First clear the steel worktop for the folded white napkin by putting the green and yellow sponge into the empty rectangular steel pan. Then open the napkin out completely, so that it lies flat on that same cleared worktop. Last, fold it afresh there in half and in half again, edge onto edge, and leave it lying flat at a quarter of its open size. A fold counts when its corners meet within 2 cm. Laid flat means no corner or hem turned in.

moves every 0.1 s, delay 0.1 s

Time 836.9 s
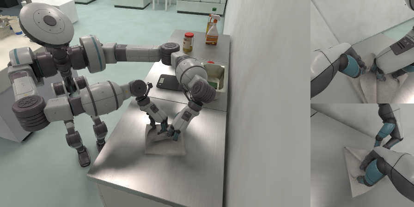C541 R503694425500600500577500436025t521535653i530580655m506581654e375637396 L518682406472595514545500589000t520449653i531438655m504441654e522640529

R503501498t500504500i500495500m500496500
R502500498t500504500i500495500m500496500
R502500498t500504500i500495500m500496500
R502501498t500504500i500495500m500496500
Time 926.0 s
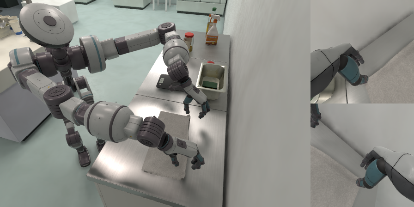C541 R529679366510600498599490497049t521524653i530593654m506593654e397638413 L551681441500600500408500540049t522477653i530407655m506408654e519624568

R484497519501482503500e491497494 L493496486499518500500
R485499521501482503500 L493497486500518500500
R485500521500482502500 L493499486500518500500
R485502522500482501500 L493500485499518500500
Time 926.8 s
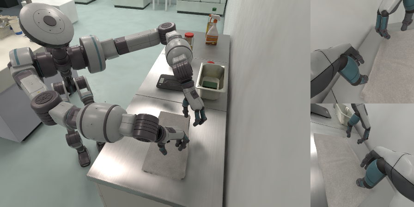C541 R516678384505600501587495548049t521524653i530593654m506593654e389639405 L544679428500600500443500582049t522477653i530407655m506408654e520623565

R488505524500482501500 L492503485500518500500
R487503524500482501500e499502499 L492503485500518500500
R486503524500482501500e501500499 L492503484500518500500
R487503524500482501500e503501501 L493503485499518501500
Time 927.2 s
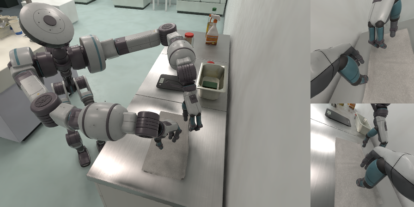C541 R511680395503600501571497570049t521524653i530593654m506593654e388641405 L541681421501600500467500595049t522477653i530407655m506408654e520623561

R488503524500482502500e504499504 L492503484499518501500
R487504524500482502500e504496503 L492504485500518500500
R487504525500481501500e502497502 L492504485500518500500
R487503524500482501500e505500503 L492503484500518500500
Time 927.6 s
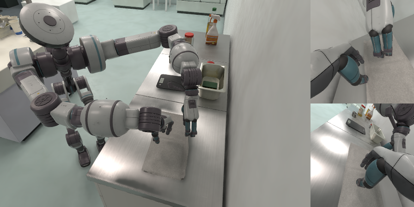C541 R505681405502600500550499586049t521524653i530593654m506593654e388640405 L537682415500600500494500600049t522477653i530407655m506408654e521623553

R488504523500483502500e506502505 L492503485500518500500
R489503521500484502500e505502505 L493503486499516500500
R493503513501490501500e502502502 L496503492499510500500
R498501505e502500501
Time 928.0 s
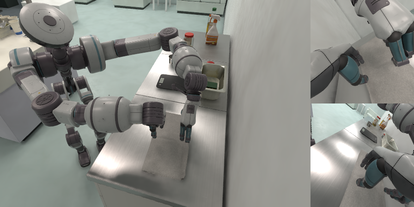C541 R500683415501600499527500596049t521524653i530593654m506593654e389640405 L534684408500600500520500598049t522477653i530407655m506408654e522624544

Re501500501 L500499500
hold
hold
hold
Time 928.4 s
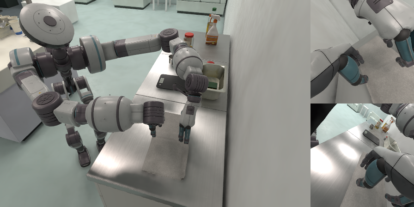C541 R499683416500600500524500597049t521524653i530593654m506593654e389640406 L533683407500600499524501597049t522477653i530407655m506408654e522625543

L501501500
L501501501501500500500
R500500501
hold
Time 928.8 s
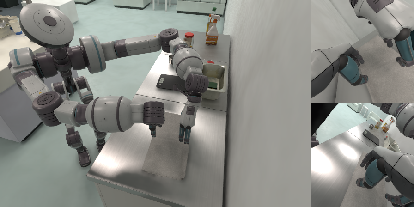C541 R500683416500600500524500597049t521524653i530593654m506593654e389640406 L534684408500600500524500597049t522477653i530407655m506408654e522625543

hold
hold
R503510499 L500510497500501500500
R505520499499501500500 L500520495500502500500
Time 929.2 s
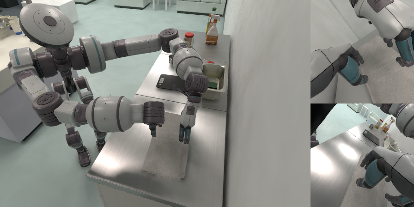C541 R500683416500600500524500597049t521524653i530593654m506593654e389640406 L534684408500600500524500597049t522477653i530407655m506408654e522625543

R505522499 L500522496
R503516499500501500500 L500516497
R501511501 L499510499
R499508501 L499509500
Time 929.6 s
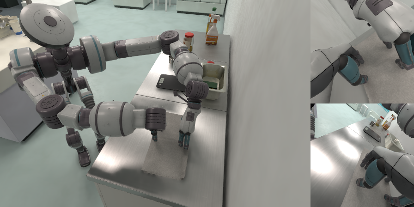C541 R501691416500600500525500597049t521524653i530593654m506593654e390645407 L534692406500600500525500597049t522477653i530407655m506408654e522627541

R500508500 L500509500
R500508499 L500509500
R500505500 L500506500
Lt500499500
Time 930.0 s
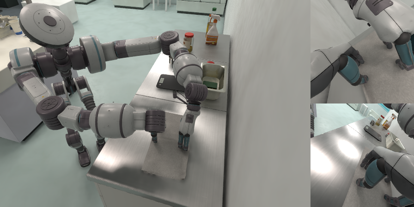C541 R501694416500600500526500597049t521524653i530593654m506593654e390647406 L534695406500600500525500597049t521477653i530408655m506408654e522628541

Lm499500500
R501503499
hold
R501505499 Lt500499501
R501506499
hold
Li500501500
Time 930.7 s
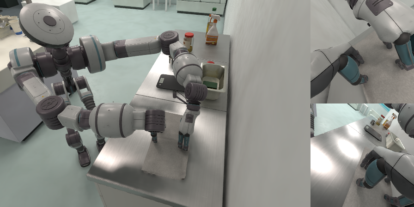C541 R501694416500600499526501597048t521524653i530593654m506593654e390647406 L534695406500600500525500597048t521476653i530407655m505408654e522628541

Lt501500500
hold
Rt501502500m500499501 Lt501497500i500502500m500501500
Rt500505500i500496500m500495500 Lt501494500i500505500m500504500
hold
Rt500505500m500495500 Li500505500m500504500
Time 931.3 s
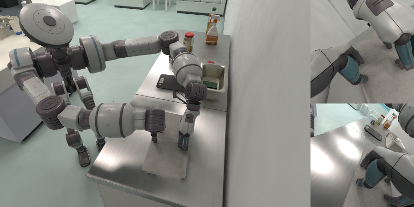C541 R501694416500600499526501597047t521524653i530592654m506591655e390647406 L534695406500600500525500597046t521476654i530409655m505409654e522628540

R501506500t500505500i500497501m500495500 Lt500494499i500505500m500504500
Rt500506500i500497501m500495500 Li500505500m500504500
Ri500496500m500495500 Lt500494500i500505500m500504501
Rt500506500i500494500m500495500 Li500505500m500504500
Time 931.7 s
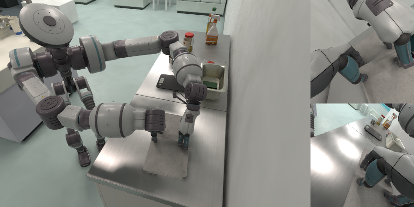C541 R501694416500600499526501597038t521527654i530588655m506585654e390647406 L533695406500600500525500597035t521470653i530415655m505414654e522628540

Rt500506500i500494500m500495500 Lt500496500i500505500m500505500
Rt501507500i500495500m500495500 Lt500495500i500505500m500505500
Rt501508499i500494500m500495500 Lt500494500i500505500m500505500
Rt501508499i500494500m500495500 Li500505500m500505500
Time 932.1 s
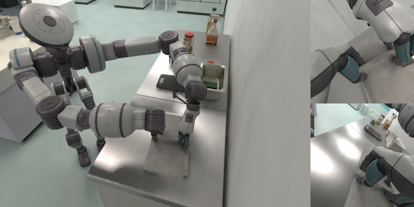C541 R501694416500600499526501597029t521530654i530581655m506579654e390647406 L533695406500600500525500597027t521468654i530420655m505420654e522628540

Rt501508499i500494500m500495500 Lt500493500i500506500m500505500
Rt500506500i500494500m500495500 Lt500492499i500506500m500505500
Rt500505500i500494500m500495500 Lt500492499i500506500m500505500
Rt500505500i500494500m500495500 Lt500492499i500506500m500505500
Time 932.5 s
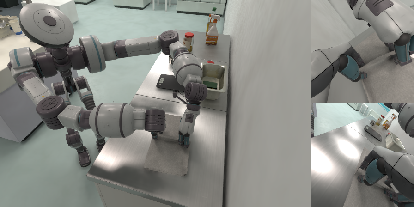C541 R501694416500600500526500597016t521537653i530575655m506572655e390647406 L534695406500600500525500597017t521464654i530427655m505426655e522628540

Rt500506500i500494500m500495500 Lt501494500i500506500m500505500
Rt500506500i500493500m500495500 Lt500495500i500506500m500505500
Rt500507500i500493500m500495500 Lt500495500i500506499m500505500
Rt500508499i500493499m500495500 Lt500494500i500506499m500505500
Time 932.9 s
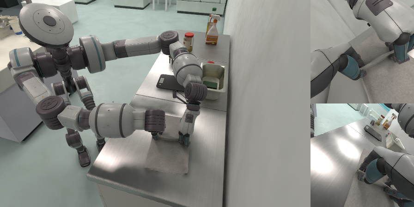C541 R501694416500600499526501597006t521541654i530568655m506566655e390647406 L533695406500600500525500597003t521456654i530434655m505432655e522628541

Rt500509499m500495500 Lt500493499m500505500
Rt500509499 Lt500492499m500505500
Rt501511497i500493498m500497498 Lt501489497i500508498m501503499
Rt502525491i499485494m501492496 Lt503475491i499517493m501507496
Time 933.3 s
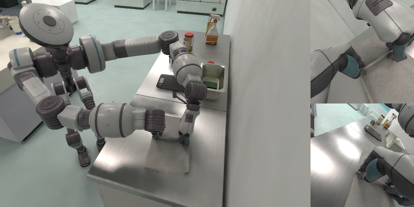C541 R501694416500600499526501597000t521544655i530563655m506562655e390647406 L533695406500600500525500597000t521455654i530436655m505438655e522628540

Rt504537484i498476489m501488493 Lt505462483i498526488m501511493
Rt505541481i498474487m501487493 Lt505459482i498528487m501512494
hold
Rt505540482m503490494
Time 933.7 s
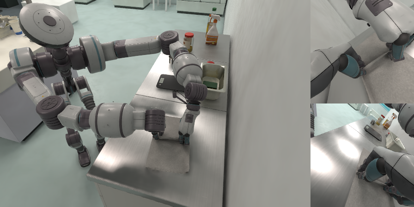C541 R501694416500600499526501597000t521546654i531562655m504559654e390647406 L533695406500600500525500597000t521453654i530436655m505440654e522628540

Lt505460481
hold
hold
hold
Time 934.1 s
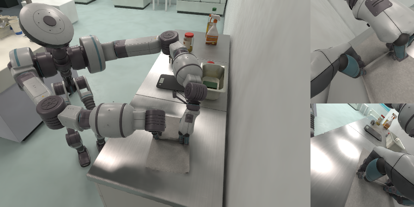C541 R501694416501600499525501597000t521546654i531562655m509560654e390647407 L533695406500600500525500597000t522453654i530436655m506440654e522628540

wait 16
R500501500 L502500500
R500494500 L502494500
R500487500e499490500 L502488499
R499483501 L501483500
R498482501 L500481500
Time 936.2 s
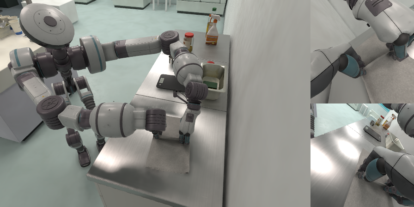C541 R502692415500600500525500597000t521546654i531562655m509560654e390645407 L534693406500600500525500597000t522453654i530436655m506440654e522627541

R499484500 L501484500
R500491499 L502490499
R500497499
hold
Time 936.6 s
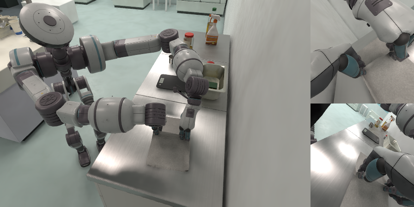C541 R502685416501600500525500597000t521546654i531562655m509560654e391642407 L534686406500600500525500597000t522453654i530436655m506440654e522625541

hold
R499500499t505539482i497475488
R499501498t503526489i498486493m498496496
R499501498t501502496i499507499m498514500
R500501498t500485500i499521501m498524501
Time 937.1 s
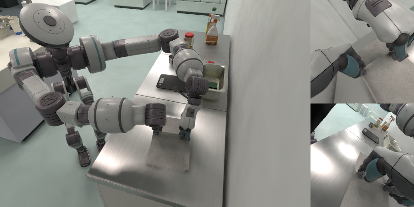C541 R502685415501600500525500597000t521546654i531562655m508561654e391642407 L534686406500600500525500597000t522453654i530436655m506440654e521624541

R500501497t501481500i500524500m499521501
R500501498t500481501i500520500m499516500
R500501498t500492500i500508499m500506500
R500502498t500498500i500501500m500503500
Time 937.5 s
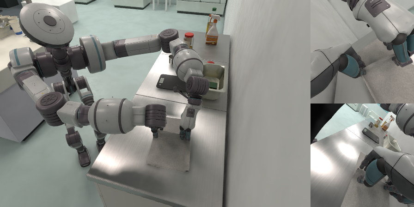C541 R502686414500600500525500597034t521531653i530586655m506584654e391642407 L534686406500600500525500597000t522453654i530436655m506440654e522624541

R501505498
R501508499t500501500
R500511500
R500511500
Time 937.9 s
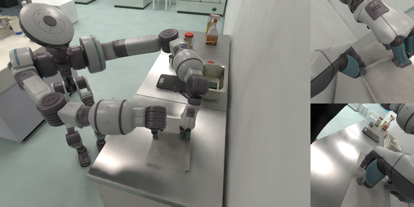C541 R502687414500600500525500597038t521529653i530587655m506587654e392643408 L534686406500600500525500597000t522453654i530436655m506440654e522624541

R500511500
R500510500e499502499
R499510500
R500508500
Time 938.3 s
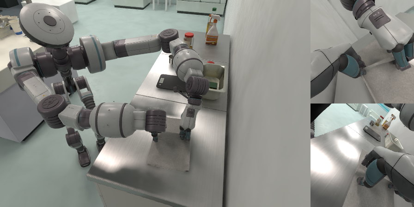C541 R502692414500600500525500597037t521529653i530587655m506587654e391646407 L534686406500600500525500597000t522453654i530436655m506440654e522625541

R500506500
R500503500
L500501500
hold
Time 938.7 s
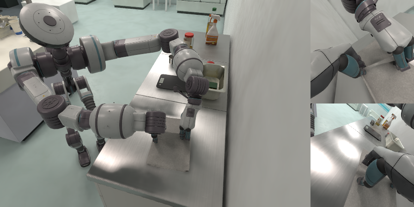C541 R502694414500600500525500597037t521529653i530587655m506587654e391647407 L534686406500600500525500597000t522453654i530436655m506440654e522625541

Rt500501500i500498500m500498500
Rt500504500i500495500m500495500
hold
Rt500504500i500495500m500495500
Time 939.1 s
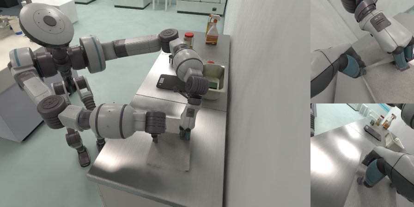C541 R502694414500600500525500597033t521531653i530584655m506584654e391647407 L534686406500600500525500597000t522453654i530436655m506440654e522625541

Rt500504500i500495500m500495500
Ri500495500m500495500
Rt500504500i500495500m500495500
Rt500504500i500495500m500495500
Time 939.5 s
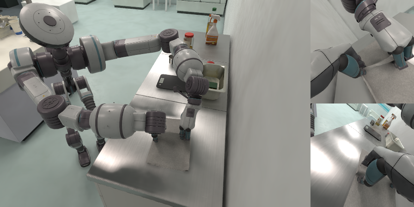C541 R502694414500600500525500597024t521534653i530578655m506578654e391647407 L534686406500600500525500597000t522453654i530436655m506440654e522625541

Rt500504500i500495500m500495500
Rt500504500i500495500m500495500
Rt500505500i500494500m500495500
Rt500505500i500494500m500495500
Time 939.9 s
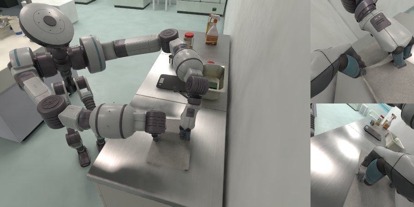C541 R502694414500600500525500597014t521538653i530572655m506572655e391646407 L534686406500600500525500597000t522453654i530436655m506440654e522625541

Rt500505500i500494500m500495500
Rt500505500i500494500m500495500
Rt500506500i500494500m500495500
Rt500506500i500494499m500494500
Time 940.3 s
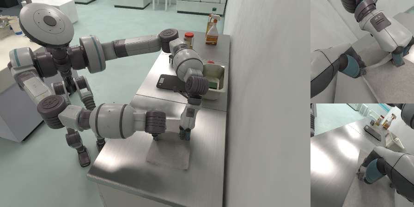C541 R502694414500600500525500597002t521543653i530565655m506566655e391646407 L534686406500600500525500597000t522453654i530436655m506440654e522625541

Rt500506500
Rt500503499m500499499
Rt502516495i499489496m500495497
Rt503530488i499480491m501491495
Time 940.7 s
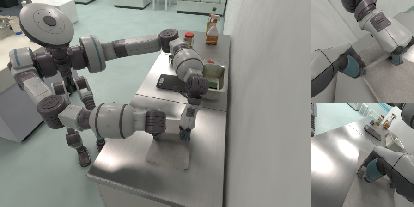C541 R502694414500600500525500597000t521544654i530563655m506562655e391646407 L534686406500600500525500597000t522453654i530436655m506440654e522625541

Rt505539482i498474487m501488493
Rm501489494
Ri500473487
Rt505538483
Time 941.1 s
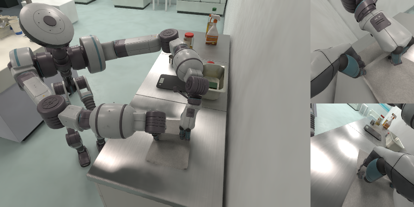C541 R502694414500600500525500597000t521546653i530563655m505559653e391646407 L534686406500600500525500597000t522453654i530436655m506440654e522625541

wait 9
R501504500
hold
hold
L501501500
hold
hold
hold
R500497500 L500495498
R500490499 L500489496
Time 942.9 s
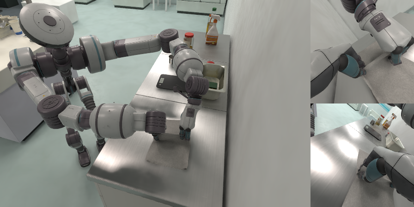C541 R502694414500600500525500597000t521546653i530563655m505559653e391646407 L534686406500600500525500597000t522453654i530436655m506440654e522625541

R500483499 L499484495
R500480499 L498483496
R500479499 L499483496
R500482499e501487502 L499485496
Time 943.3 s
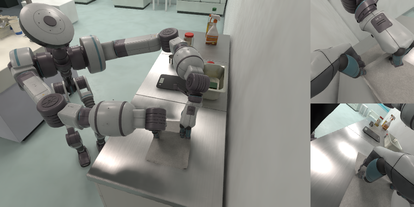C541 R502688413500600500525500597000t521547653i530563655m505559653e391644408 L533680404500600500525500597000t522453654i530436655m506440654e521622539

R500490500 L500492497
L500498499
hold
hold
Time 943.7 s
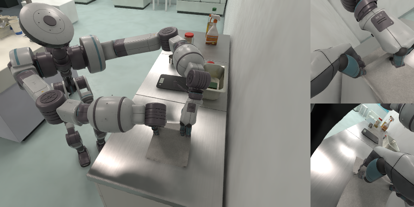C541 R502683413500600500525500597000t521547653i530563655m505559653e392640408 L533676403500600500525500597000t522453654i530436655m506440654e521620538

L500500500
hold
R500499500 L499499500
L499499499
hold
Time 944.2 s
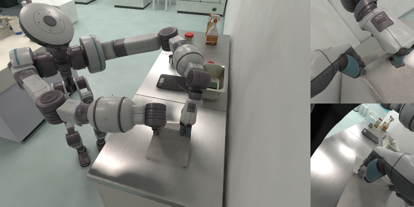C541 R502683413500600500525500597000t521547653i530563655m505559653e392640408 L533676403500600500525500597000t522453654i530436655m506440654e521620538

hold
R499500500
hold
R499495497 L499495498
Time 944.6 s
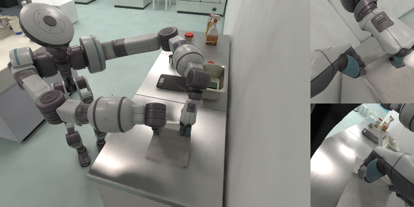C541 R501683413500600500525500597000t521547653i530563655m505559653e392640408 L533676403500600500525500597000t522453654i530436655m506440654e520620538

R497486493 L496486494
R494476489 L494476489
R491470485 L492469486
R491467484 L490466484
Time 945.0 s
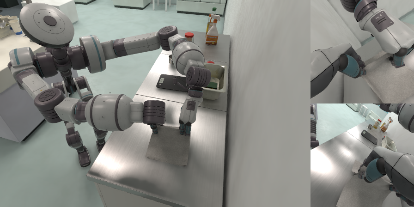C541 R500676410500600500525500597000t521547653i530563655m505559653e391638408 L531668400500600500525500597000t522453654i530436655m506440654e520618536

R491468484e499480502 L491468483
R492471483 L492471483e495491481
R492474483 L493474484e495493483
R494478485 L493478485e494490484
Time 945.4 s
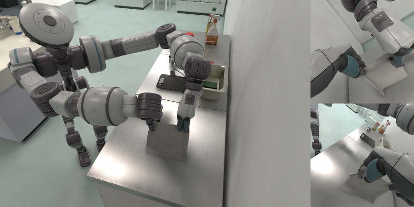C541 R496662403501600500526500597000t521547653i530563655m505559653e391630409 L527655393500600500525500597000t522453654i530436655m506440654e517612528

R494481486 L494480486
R496486491 L496486490
R498494496
hold
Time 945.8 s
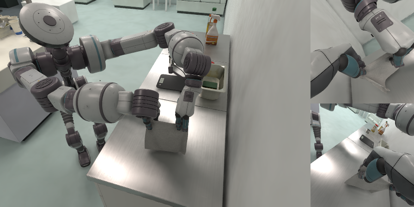C541 R494655398501600500525499597000t521547653i530563655m505559653e392625411 L525648388500600500525500597000t522453654i530436655m506440654e515608522

R501501500
hold
L499500500
hold
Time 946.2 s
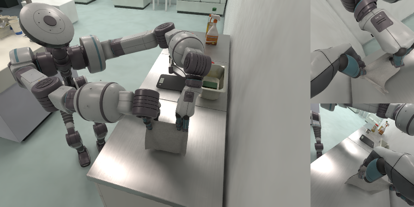C541 R494655398500600500525500597000t521547653i530563655m505559653e392625411 L525648388500600500525500597000t522453654i530436655m506440654e515608522

L500500500
hold
hold
hold
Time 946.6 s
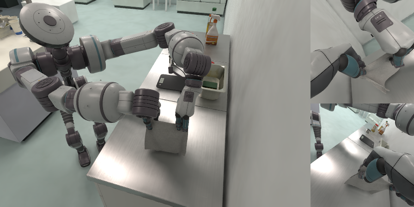C541 R494655398500600500525500597000t521547653i530563655m505559653e392625411 L525648388500600500525500597000t522453654i530436655m506440654e515608522

hold
hold
hold
hold
